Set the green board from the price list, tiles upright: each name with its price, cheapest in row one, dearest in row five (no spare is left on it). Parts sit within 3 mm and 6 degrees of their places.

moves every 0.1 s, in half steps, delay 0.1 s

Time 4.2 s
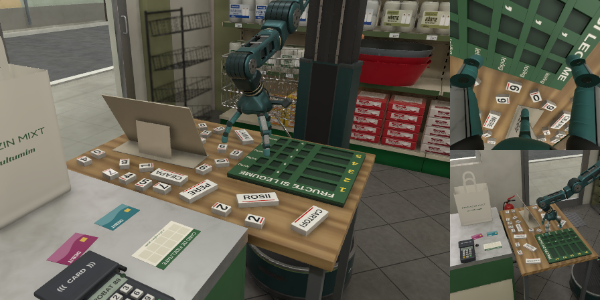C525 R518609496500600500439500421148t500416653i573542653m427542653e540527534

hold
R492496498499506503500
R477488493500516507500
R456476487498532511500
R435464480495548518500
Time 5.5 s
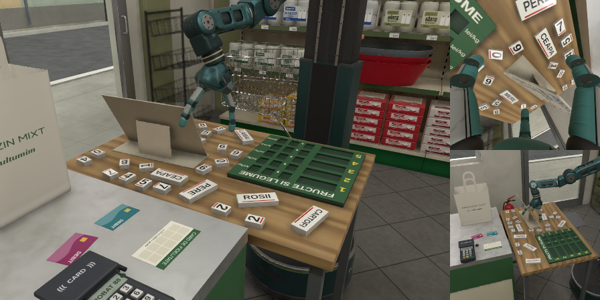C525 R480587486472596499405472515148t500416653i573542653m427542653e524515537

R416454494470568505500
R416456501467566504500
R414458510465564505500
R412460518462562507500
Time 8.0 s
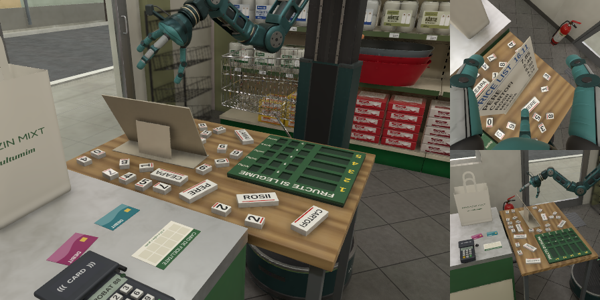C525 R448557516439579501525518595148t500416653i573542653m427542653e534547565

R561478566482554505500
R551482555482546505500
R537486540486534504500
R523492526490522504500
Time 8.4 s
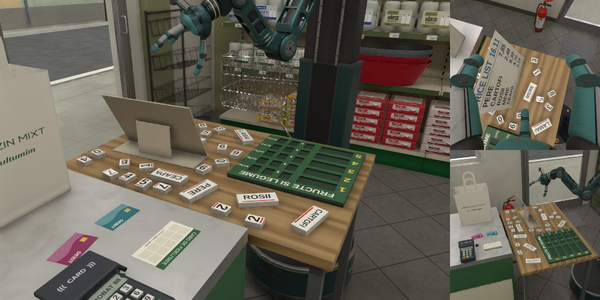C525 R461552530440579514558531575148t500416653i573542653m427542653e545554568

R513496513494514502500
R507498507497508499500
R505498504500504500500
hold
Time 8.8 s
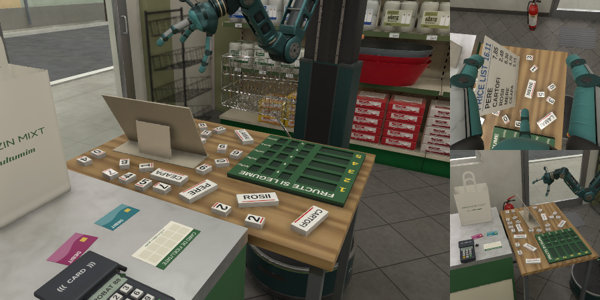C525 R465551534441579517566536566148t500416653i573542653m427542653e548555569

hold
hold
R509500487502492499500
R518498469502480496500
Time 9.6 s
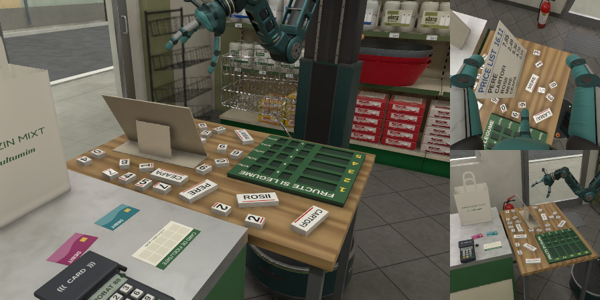C525 R472550524441580507551530581148t500416653i573542653m427542653e549555567

R557496410511440495500
R557496410510438496500
R556496413509438499500
R556496413510438501500
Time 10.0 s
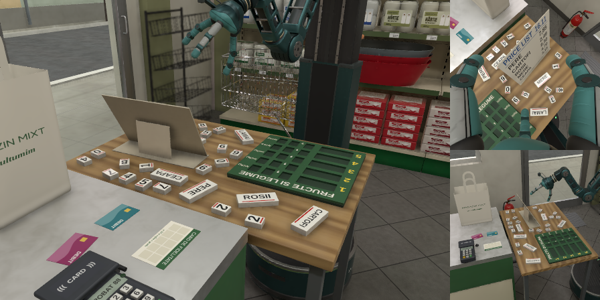C525 R484549504444582489511521597148t500416653i573542653m427542653e549553562

R556496413507436500500
R556496413506436501500
R557496414503438501500
R557494414500438500500
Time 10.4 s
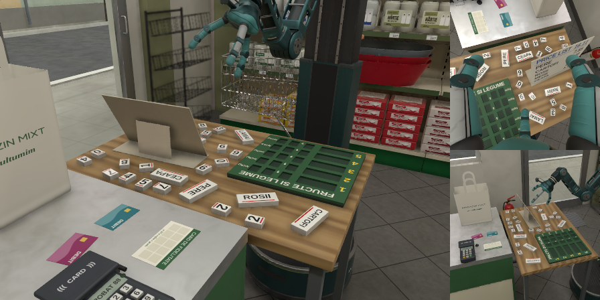C525 R496549484453583470465514593148t500416653i573542653m427542653e547549556

R557494414499438498500
R558494416498440497500
R553494424494446494500
R545494436493456493500
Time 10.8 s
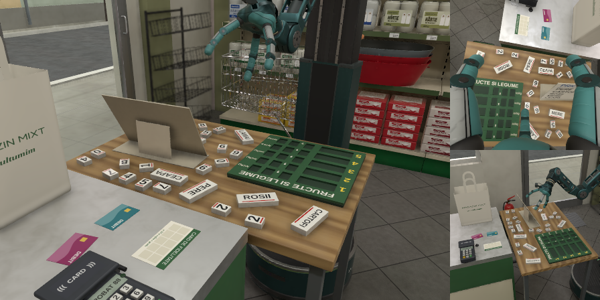C525 R509547465471583452428514568148t500416653i573542653m427542653e544543548

R530494455494468494500
R520496471495480496500
R514498484496488498500
R508498490499494498500
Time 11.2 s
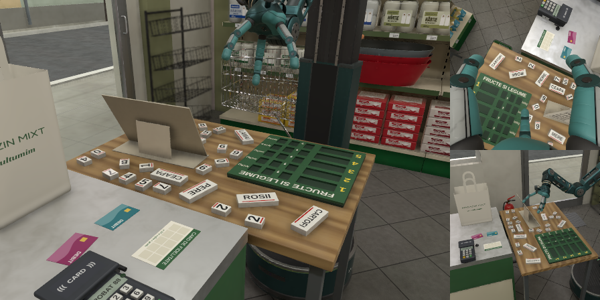C525 R517546454487581443414520547148t500416653i573542653m427542653e541537542

R504500495499496498500
R502500496
hold
hold
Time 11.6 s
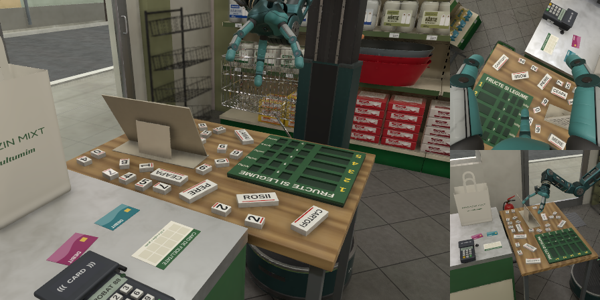C525 R519546453490581442413521544148t500416653i573542653m427542653e541536542

hold
R499502503503500501500t500505500i495497500m505497500
R496504505t500511500i491495500m509495500
R492506505506500501500t500511500i490494500m510494500
R486508509508498502500t500509500i491495500m509495500
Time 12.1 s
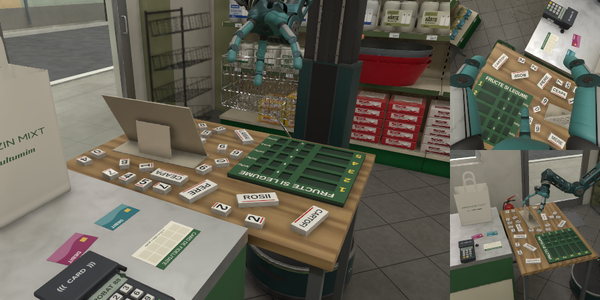C525 R518546453490582443413520544140t500422653i568539653m432539653e541536542

R485510510508498502500t500506500i491495500m509495500
R485512510509500504500t500505500i491495500m509495500
R486512511509500504500t500505500i491495500m509495500
R486510511508498502500t500507500i491495500m509495500
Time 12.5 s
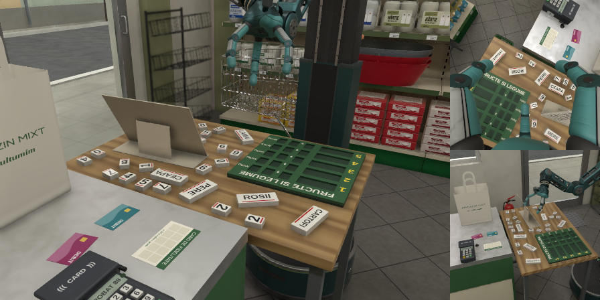C525 R515549455489585448412516544115t500432653i556532653m444532653e539534541

R483510511508498502500t500508500i490494500m510494500
R483510511509498504500t500508500i490494500m510494500
R484512512509500504500t500508500i490494500m510494500
R484510512508500502500t500508500i490494500m510494500
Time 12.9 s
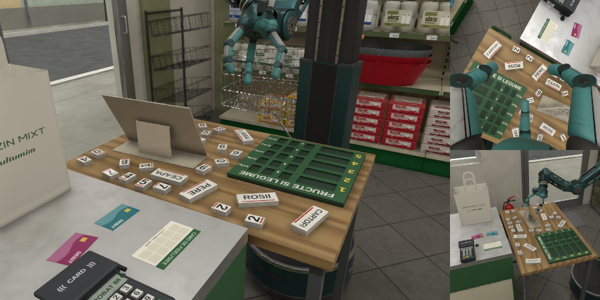C525 R512551458488588454411511544091t500441653i545526653m455526653e537532540

R486510511508498502500t500508500i489494500m511494500
R486510511507498503500t500509500i489494500m511494500
R484510512508500505500t500512500i494496500m506496500
R484510512508500505500t500512500i495497500m505497500
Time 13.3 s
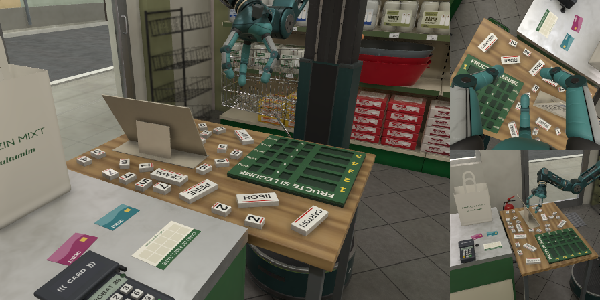C525 R509553460487590458410507544065t500451653i532519653m468519653e536531540

R484510512505498504500t500513500i496498500m504498500
R484510512505498504500t500502499i496498499m504498499
R484512512505498504500t500505498i492495497m508495497
R484510512505498504500t500505500i499500500m501500500
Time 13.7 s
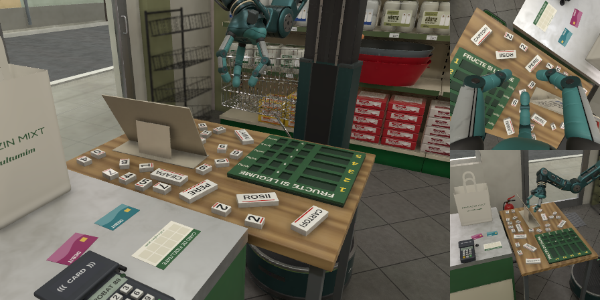C525 R505556463484591462410502543048t500465653i527515653m473515653e535531541

R485510514505500504500t500505499i496498499m504498499
R484510512503500505500t500507498i493496497m507496497
R484510512503498505500t500499500i502501500m498501500
R485510514503498505500t500499502i505503502m495503502
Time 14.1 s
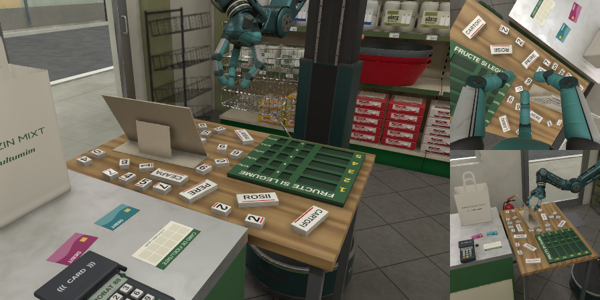C525 R502558466482592465410498543035t500471651i521512651m479512651e534531541

R485510514502498506500t500498502
R484510512502498506500
R484508512502498506500
R484508512502500506500
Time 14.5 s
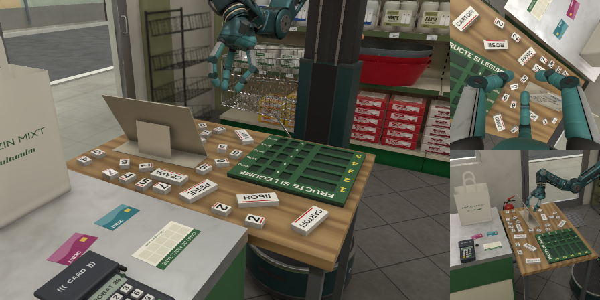C525 R498560469479592466409494541043t500470653i526515653m474515653e534532543

R484510512500500507500
R484510512500498507500
R485510514500498507500
R485508514500498507500
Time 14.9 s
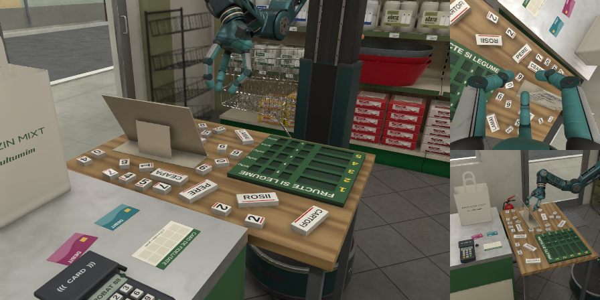C525 R495562472474591466409489540043t500470653i526515653m474515653e533533544

R485508514500498507500
R485510514500498507500
R487510513500498507500
R486508511498498508500
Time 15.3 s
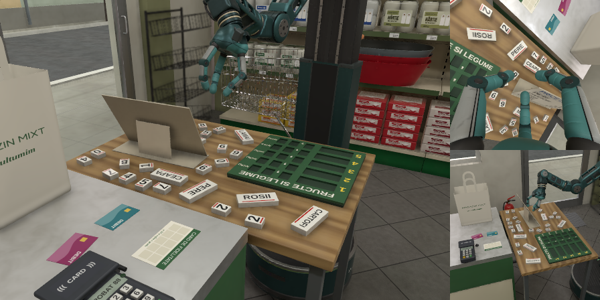C525 R491564475470589466409484539043t500470653i526515653m474515653e533535547

R489504509500500507500
R494504506500500504500
hold
hold
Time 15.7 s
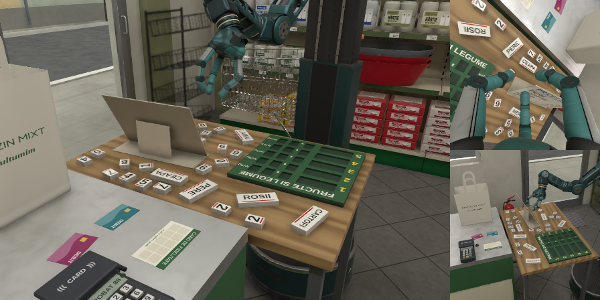C525 R489565477466587465410480538043t500470653i526515653m474515653e534537548

hold
B501500496
R498500501 B503500486
B507500470
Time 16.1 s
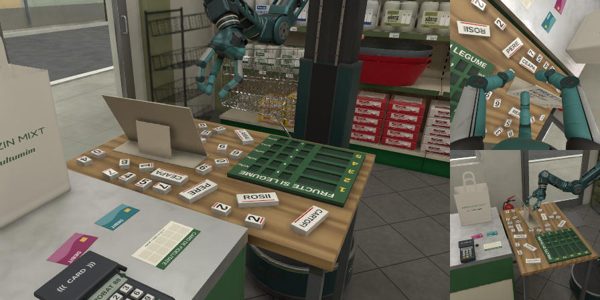C525 R489565477466587465410480538043t500470653i526515653m474515653e534537548

R496500501 B511500455
B514499442
R493502500 B515499434
B517499429
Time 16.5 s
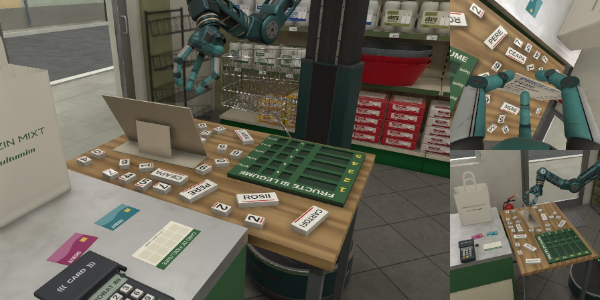C525 R470565487462587470415480549043t500470653i526515653m474515653e524537552

R500500503 B517499429
B516499431
B515499437
B513499447
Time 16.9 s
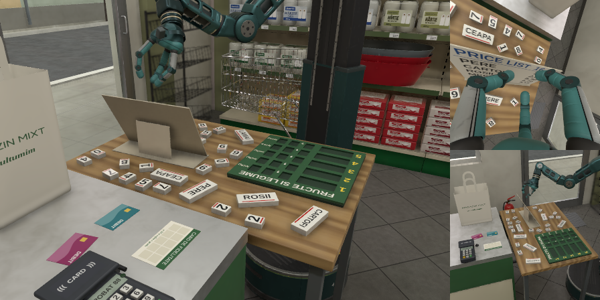C525 R442566510457587478427480566043t500470653i526515653m474515653e508537562

B510499459
R504500498 B506500474
B503500490
R505498496 B507500501
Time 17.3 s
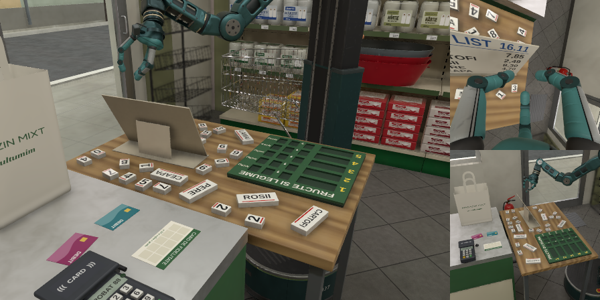C525 R427566526454588484436480575043t500470653i526515653m474515653e500537570

B518500506
R498500496 B532500510
B543500514
B553501517
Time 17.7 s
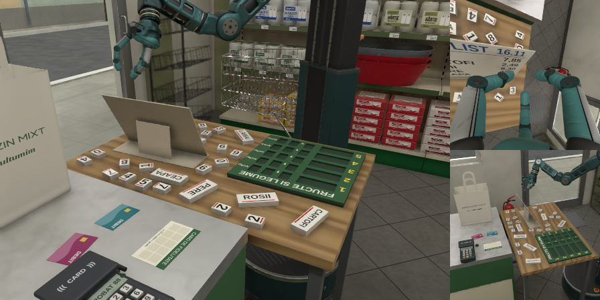C525 R423564522454587483436480574043t500470653i526515653m474515653e494537566

B560501518
B564501518
B563501518
B561501518
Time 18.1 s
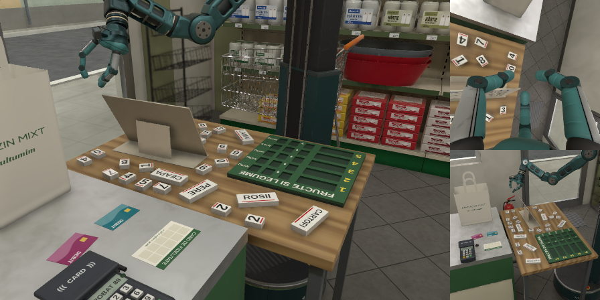C525 R404566502455587481432480571043t500470653i526515653m474515653e474537550

B556501516
B548501514
B538500511
B526500507
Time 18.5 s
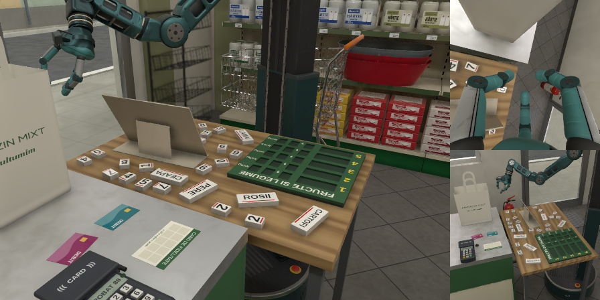C525 R387566482456588479428480567043t500470653i526515653m474515653e455537534

B513500504
hold
hold
hold
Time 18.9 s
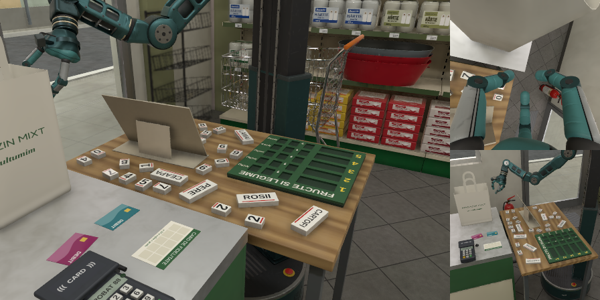C525 R382566476457588479427480566043t500470653i526515653m474515653e449537529

hold
hold
hold
hold
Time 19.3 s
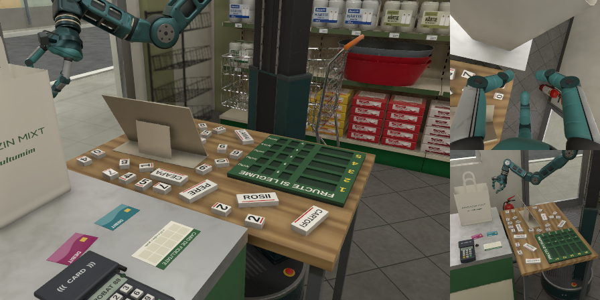C525 R383565477456587478428480566043t500470653i526515653m474515653e450537530

hold
hold
R496510502508490503500
R489524501515476507500
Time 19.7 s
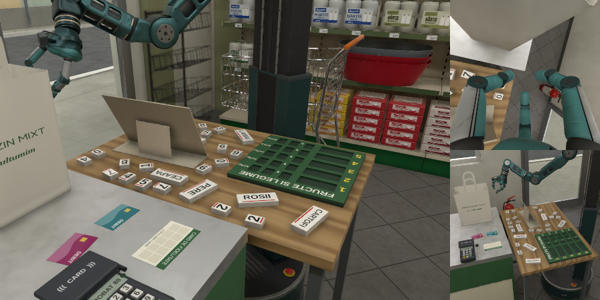C525 R383565477456587478428480566043t500470653i526515653m474515653e449537530

R483538505524458509500
R481548511531442509500
R482552516532430508500
R487552520529424505500
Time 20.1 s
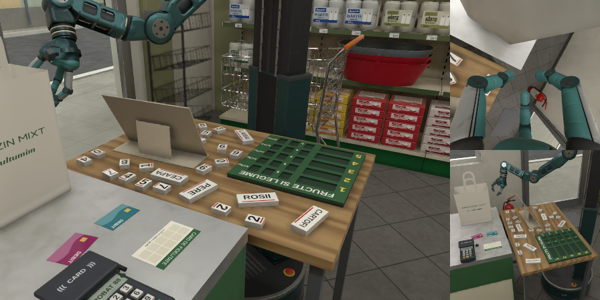C525 R380573478457588480414467538043t500470653i526515653m474515653e446532527

R493546525526420503500
R501540528523418500500
R508534532517418498500
R513530536514416496500
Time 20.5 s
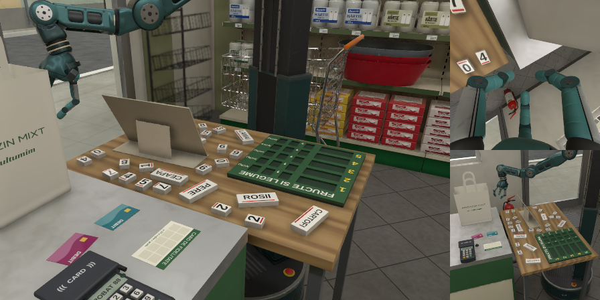C525 R379583483468592476410463479043t500470653i526515653m474515653e440522524

R516526535511416496500
R518524535509416495500
R521524535508416493500
R524524534508416493500
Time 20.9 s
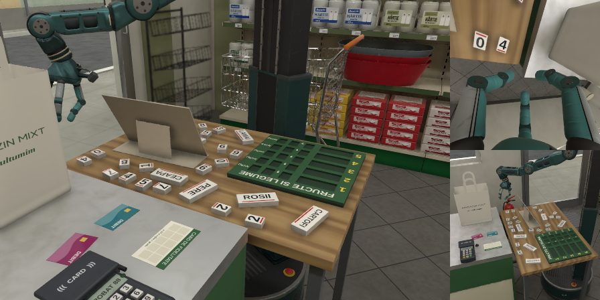C525 R382589491489595470439469427043t500470653i526515653m474515653e436516524

R524526531509416495500
R525530530512416494500
R526534525514416496500
R530542521515418497500
